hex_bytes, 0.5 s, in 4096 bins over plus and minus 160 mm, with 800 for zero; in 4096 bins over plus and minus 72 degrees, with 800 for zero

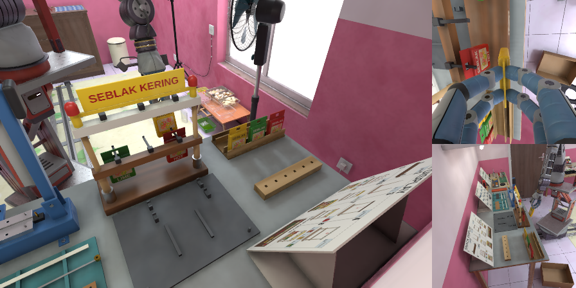R -170 369 643, 16 95 -26, -48 30 82, 0, tips 18 -6 146, 18 7 146, -18 8 146, -18 -5 147. Base. Camera 572, 1 64 77, 100 -1 0

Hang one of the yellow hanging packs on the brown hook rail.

B2E7139C387A7FD7F9FFF800800800800800800800800800800800800800800800
